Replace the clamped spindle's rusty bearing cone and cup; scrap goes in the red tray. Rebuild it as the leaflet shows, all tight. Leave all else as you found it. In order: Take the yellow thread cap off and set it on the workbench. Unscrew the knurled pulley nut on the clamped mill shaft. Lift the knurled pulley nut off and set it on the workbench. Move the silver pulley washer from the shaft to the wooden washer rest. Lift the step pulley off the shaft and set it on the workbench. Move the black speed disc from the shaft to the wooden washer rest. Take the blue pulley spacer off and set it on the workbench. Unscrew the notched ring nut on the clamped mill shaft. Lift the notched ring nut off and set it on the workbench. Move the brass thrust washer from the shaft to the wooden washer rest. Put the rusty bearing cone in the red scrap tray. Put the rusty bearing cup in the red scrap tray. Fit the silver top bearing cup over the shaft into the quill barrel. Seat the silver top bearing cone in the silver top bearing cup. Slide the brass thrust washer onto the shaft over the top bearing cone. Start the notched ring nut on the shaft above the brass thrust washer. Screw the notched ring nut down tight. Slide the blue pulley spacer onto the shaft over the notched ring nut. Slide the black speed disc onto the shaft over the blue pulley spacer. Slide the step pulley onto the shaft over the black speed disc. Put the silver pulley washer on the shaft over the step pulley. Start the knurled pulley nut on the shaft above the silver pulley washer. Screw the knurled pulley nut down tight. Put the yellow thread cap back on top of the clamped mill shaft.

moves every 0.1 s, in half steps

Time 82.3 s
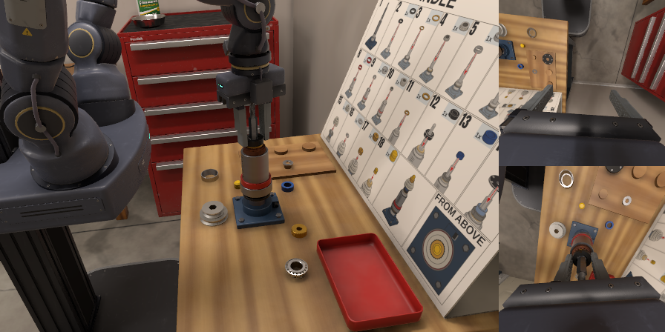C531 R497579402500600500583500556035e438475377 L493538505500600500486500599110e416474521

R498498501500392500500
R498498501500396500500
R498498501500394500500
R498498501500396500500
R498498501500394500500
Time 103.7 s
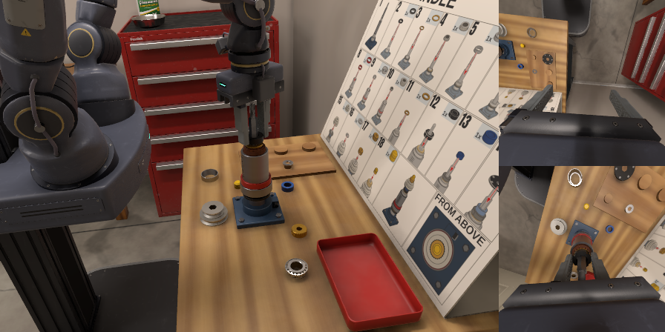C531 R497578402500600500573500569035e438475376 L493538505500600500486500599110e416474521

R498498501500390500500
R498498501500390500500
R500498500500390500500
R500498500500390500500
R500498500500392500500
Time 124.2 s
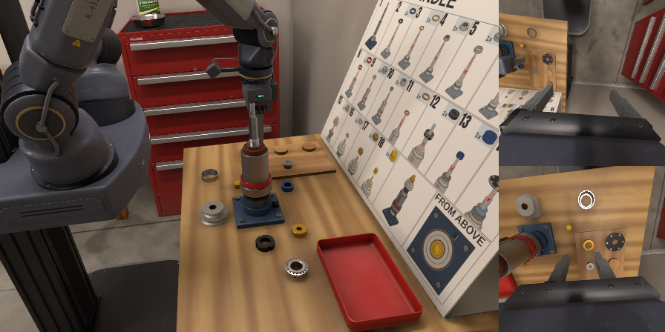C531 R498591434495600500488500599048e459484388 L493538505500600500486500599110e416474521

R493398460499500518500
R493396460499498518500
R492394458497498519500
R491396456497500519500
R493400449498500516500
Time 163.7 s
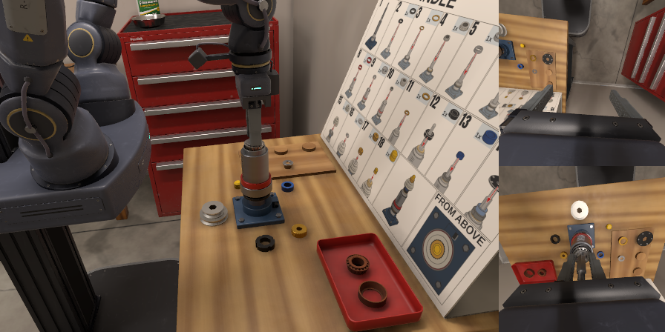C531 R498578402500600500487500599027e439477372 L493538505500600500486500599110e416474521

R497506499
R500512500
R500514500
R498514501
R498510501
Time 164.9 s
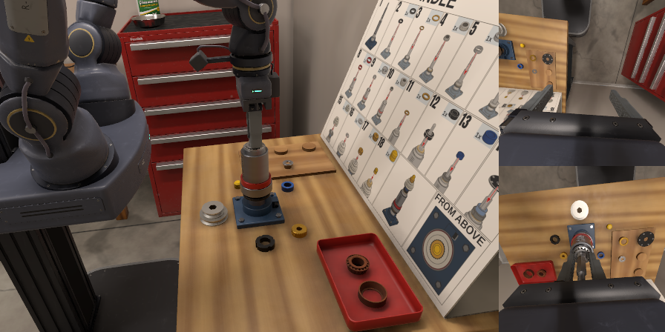C531 R498578402500600500487500599027e439477372 L493538505500600500486500599110e416474521

R497414499
R497404499
R498406505500500500522
R500428526
R500454549
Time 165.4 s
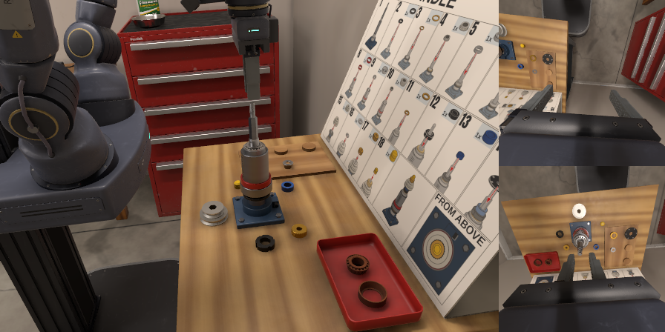C531 R498555404500600500487500599028e430474371 L493538505500600500486500599110e416474521

R503488572
R504516587
R504550576
R502576559
R501590545
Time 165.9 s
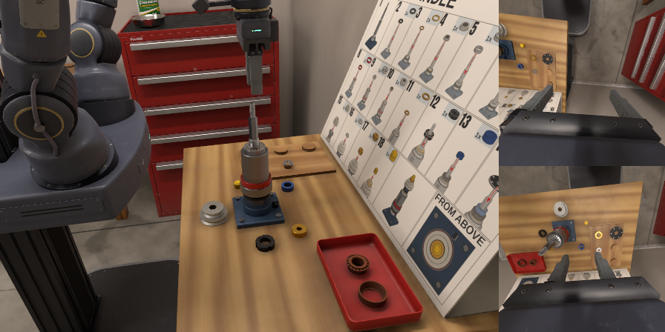C531 R499563423500600500487500599049e442476378 L493538505500600500486500599110e416474521

R501596540
R500596539
R500596539
R500594539
R501594536
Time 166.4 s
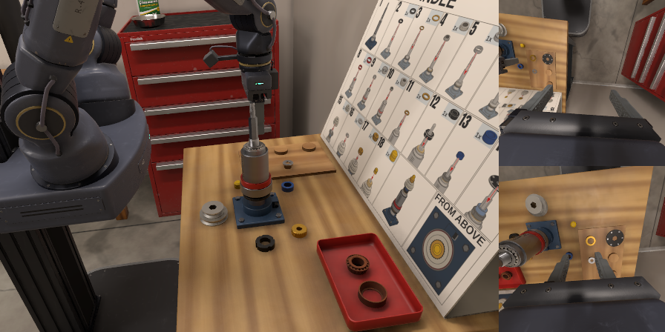C531 R499587433499600500487500599049e457483388 L493538505500600500486500599110e416474521

R501592534
R500584528e552542538
R500564515
R498546505
R498520501
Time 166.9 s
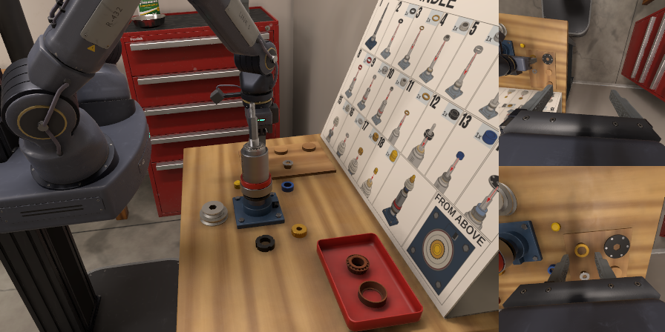C531 R500610440500600500487500599049e469492398 L493538505500600500486500599110e416474521

R497504499
hold
R499498498
hold
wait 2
R497512499
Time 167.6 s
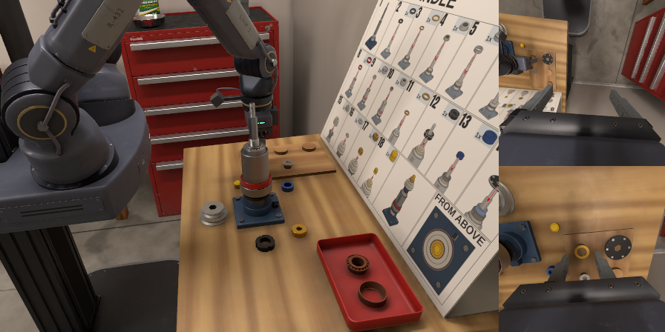C531 R500610440500600500487500599049e469493398 L493538505500600500486500599110e416474521

R497526499
R497530499
R498524501
hold
R497502499
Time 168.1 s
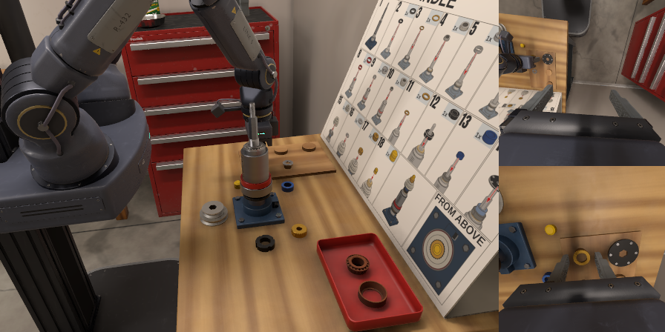C531 R499616440500600500487500599049e472496400 L493538505500600500486500599110e416474521

hold
R497500499500500500460
R500500500500500500460
R500498500500500500460
R497498499
hold
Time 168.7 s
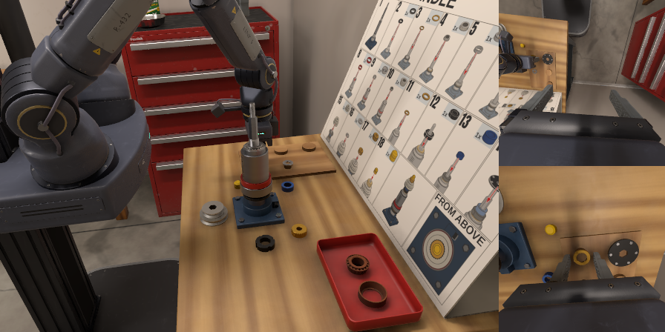C531 R499616440500600500487500599036e472496400 L493538505500600500486500599110e416474521

R499498498500500500464
hold
hold
R498500501
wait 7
R499500498
hold
hold
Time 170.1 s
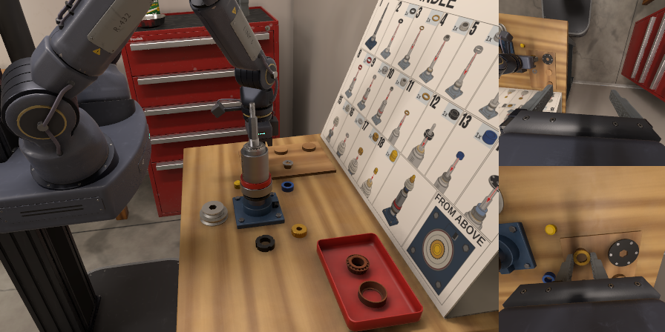C531 R500616440499600500487500599032e472496400 L493538505500600500486500599110e416474521

R499488498
R497474499
R497454497
R498434494
R497416486
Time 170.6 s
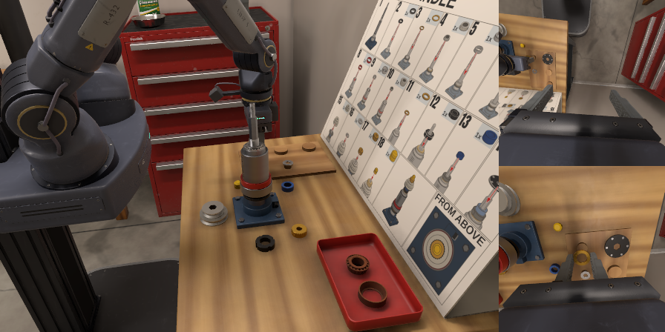C531 R499605439500600500487500599032e468491397 L493538505500600500486500599110e416474521

R497406475
R496404467500500500500
R496404463
R495404461
R497402460
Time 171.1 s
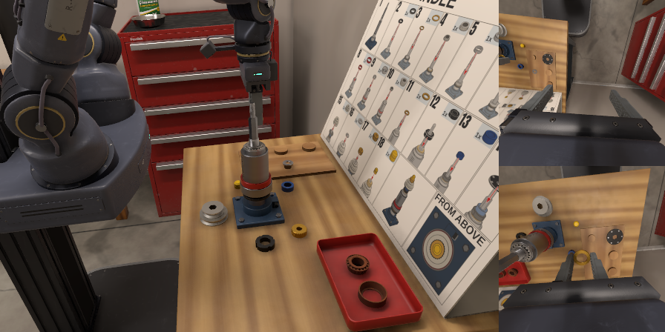C531 R499581431500600500487500599032e452480384 L493538505500600500486500599110e416474521

R496406463
R495404461
R496406458
R496414452
R495436433
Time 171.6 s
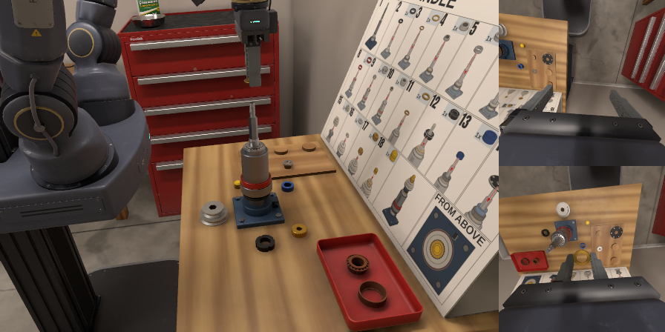C531 R498557420500600500487500599032e437475376 L493538505500600500486500599110e416474521

R493464419
R493492423
R494512436
R496526463
R497528486
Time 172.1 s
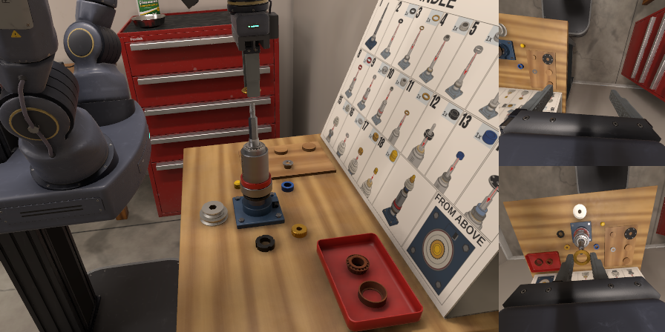C531 R498556402500600500487500599032e429474371 L493538505500600500486500599110e416474521

R497520497
hold
hold
hold
hold
R500506500
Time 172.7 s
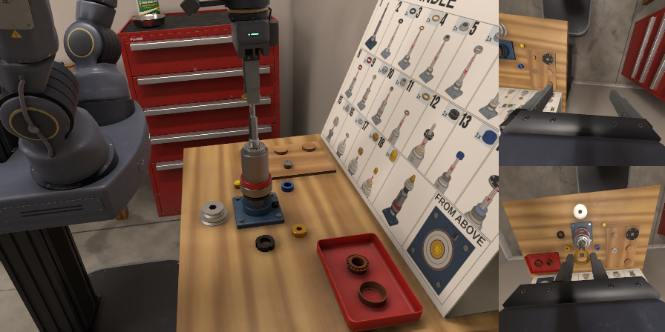C531 R498558402500600500487500599032e430474371 L493538505500600500486500599110e416474521

R503516501
R501528502
R498536501
R498540501
R498542501
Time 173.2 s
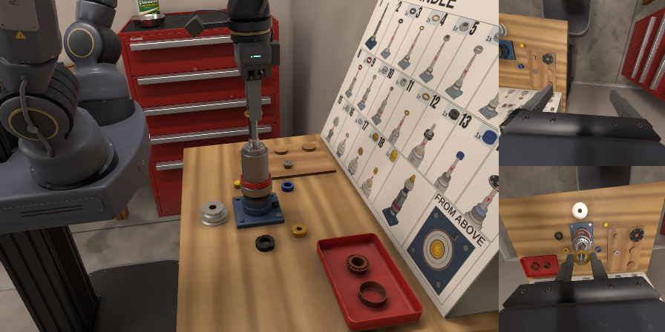C531 R498566402500600500487500599032e434475371 L493538505500600500486500599110e416474521

R498542501
R497542499
R497540499
R497538499
R498530501
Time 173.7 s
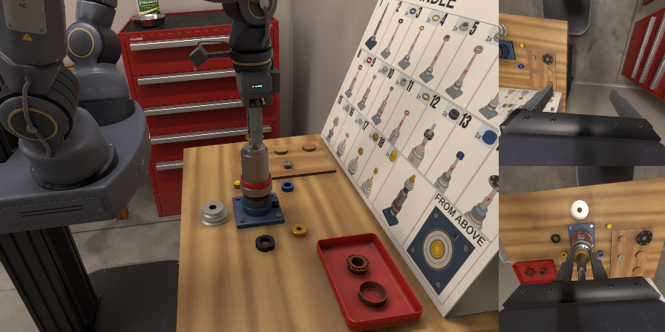C531 R498578402500600500488500599032e439476372 L493538505500600500486500599110e416474521

R498520501
R500512500
hold
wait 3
R500498500499498498513
hold
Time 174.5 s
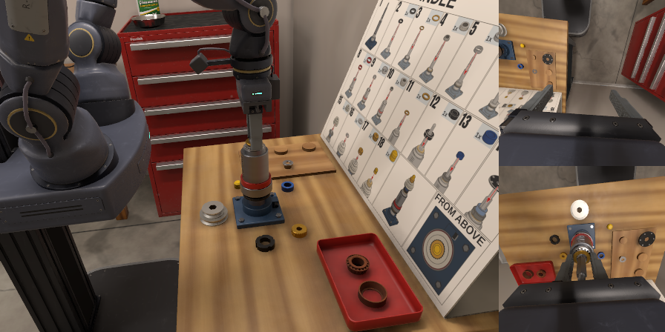C531 R498580402500600500487500599032e441477373 L493538505500600500486500599110e416474521

R500498500500500500500
hold
hold
hold
hold
hold
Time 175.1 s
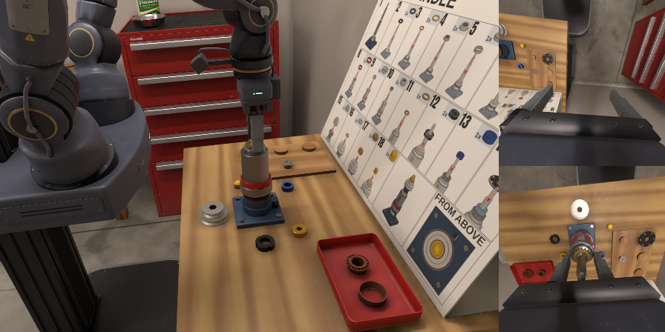C531 R498580402500600500487500599045e441477373 L493538505500600500486500599110e416474521

R498482501
R498460501
R498430501
R497408499500500500507
R498400494
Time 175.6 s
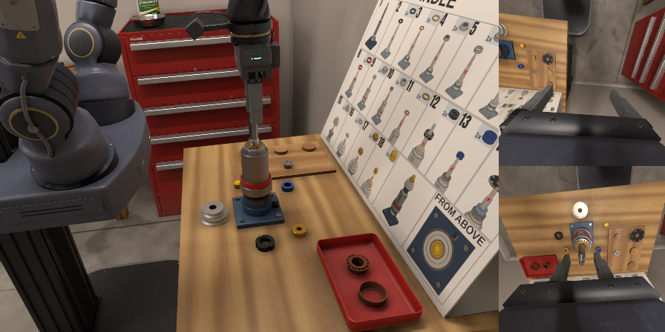C531 R498566402500600500487500599045e434475372 L493538505500600500486500599110e416474521

R499410486
R502440461
R504476434500500500500
R505516427
R505550438
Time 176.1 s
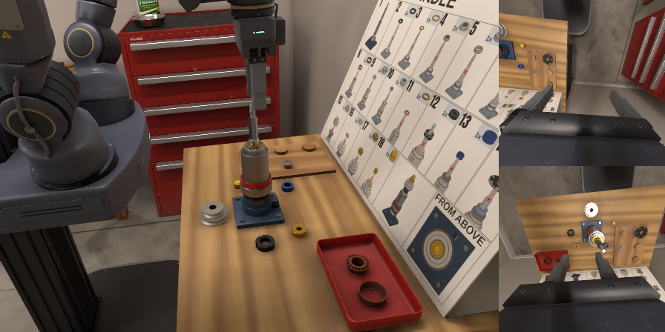C531 R499555390500600500487500599052e427474369 L493538505500600500486500599110e416474521

R501582454
R500600472
R500608478
R500610478e556524489
R500606478
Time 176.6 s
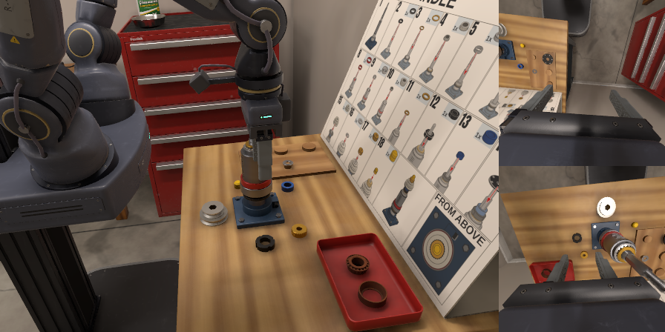C531 R500584381500600500487500599052e438477368 L493538505500600500486500599110e416474521

R498606479
R499602481
R500596485
R499574492
R499548496
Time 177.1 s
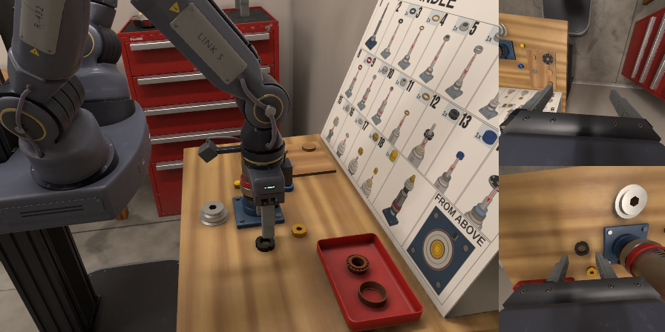C531 R501609377500600500487500599052e454487366 L493538504500600500486500599110e416474521

R497522499
hold
hold
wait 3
R498508501
R498520501
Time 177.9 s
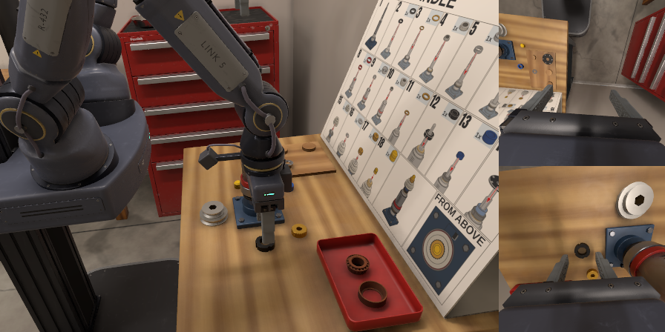C531 R501611377500600500487500599052e457489366 L493538505500600500486500599110e416474521

R498532501
R498534501
R498530501
R498520501
hold
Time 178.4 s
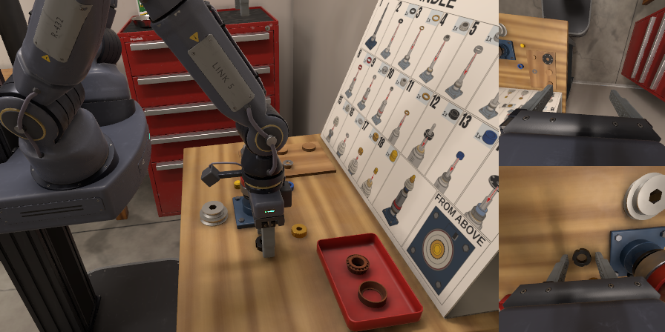C531 R501619377500600500487500599052e462493367 L493538505500600500486500599110e416474521

hold
R498498501500500500460
R498500501500500500460
R498500501500500500460
hold
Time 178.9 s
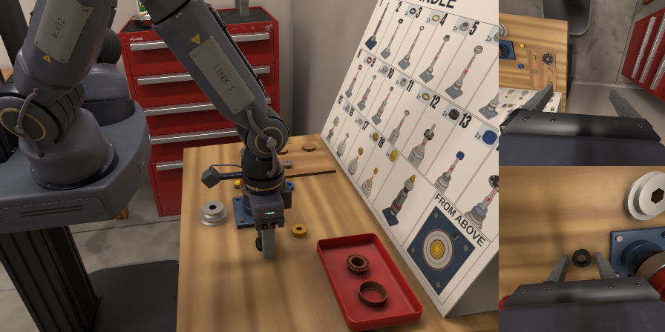C531 R501620377500600500487500599046e463493367 L493538505500600500486500599110e416474521

hold
R498498501500500500461
hold
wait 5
R497486499500496500500
R497474499500490500500
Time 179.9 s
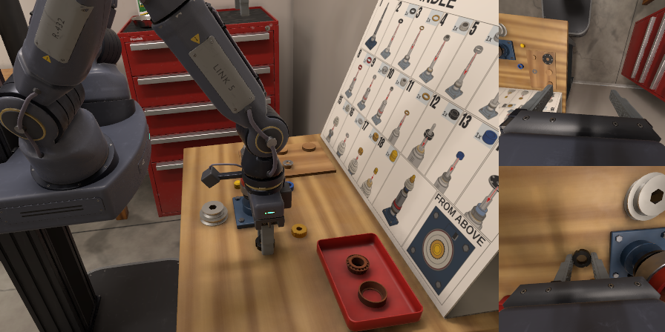C531 R501619377500600500486500599034e462493366 L493538505500600500486500599110e416474521

R498458501500478500500
R501444502500468500500
R499430503500464500500
R497420503500462500500
R496414506500462500500
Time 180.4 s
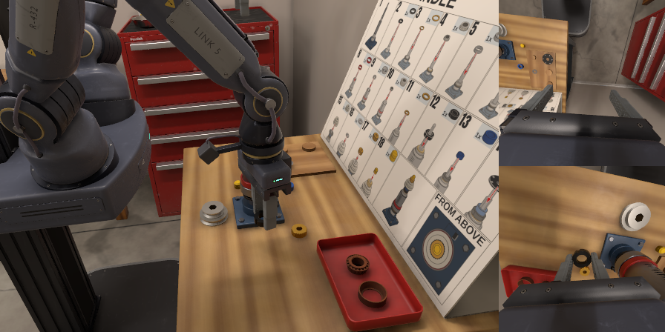C531 R500603377500600500459500591034e450485364 L493538505500600500486500599110e416474521

R499414507500462500500
R499414509500462500500
R497414510500464500500
R496416510500464500500
R498416512500462500500
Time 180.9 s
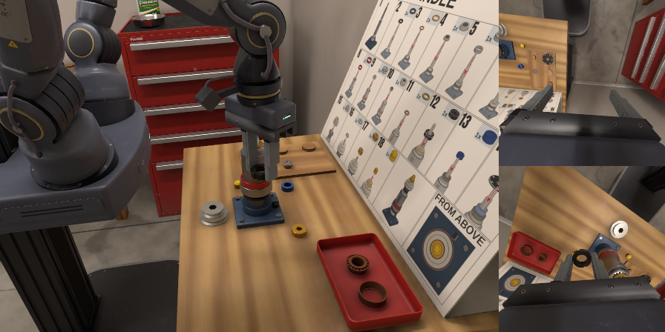C531 R500580379500600500430500571034e436478364 L493538505500600500486500599110e416474521

R498414512500462500500
R498414512500462500500
R497414514500462500500
R497418519501462502500
R494434535500462500500
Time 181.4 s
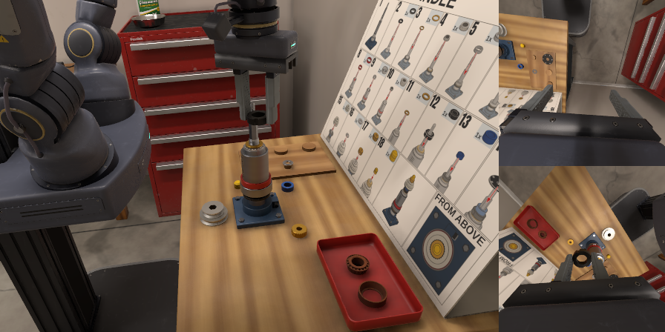C531 R500557383500600500409500542034e427475366 L493538505500600500486500599110e416474521

R492454551500464500500
R491476564500464500500
R492492572500462500500
R491510559500462500500
R493522542500462500500
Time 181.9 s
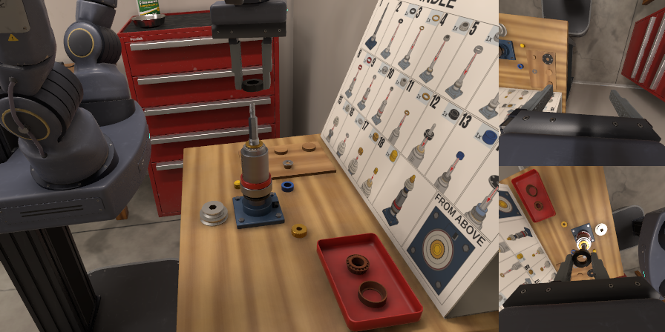C531 R498552399500600499400500508034e429475367 L493538505500600500486500599110e416474521

R496526523502462499500
R497526508500466500500
R498514501500480500500
hold
hold
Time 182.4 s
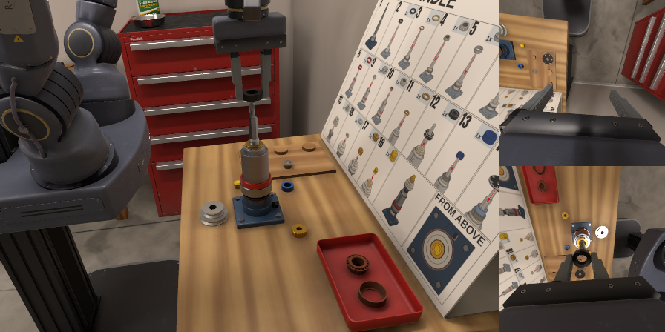C531 R498557402500600500401500484034e431475367 L493538505500600500486500599110e416474521

hold
hold
R497506499
R496514501
R496526501
R498534501
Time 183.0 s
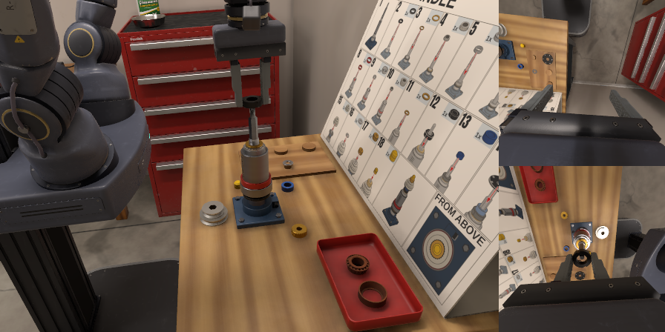C531 R497560402500600500401500485034e432476367 L493538505500600500486500599110e416474521

R497538499
R497538499
R497536499
R498536501
R498536501
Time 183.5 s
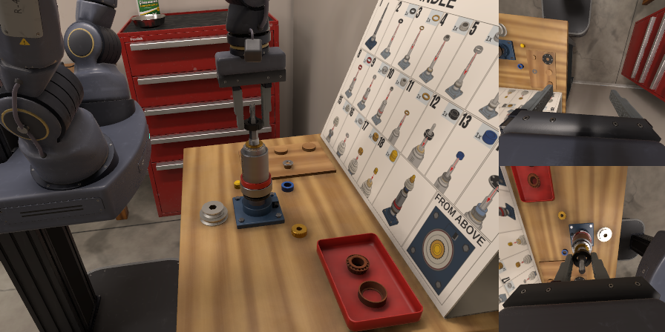C531 R497571402500600500401500485034e437477367 L493538505500600500486500599110e416474521

R498534501e520510492
R497526499
R497518499
R498508501
hold
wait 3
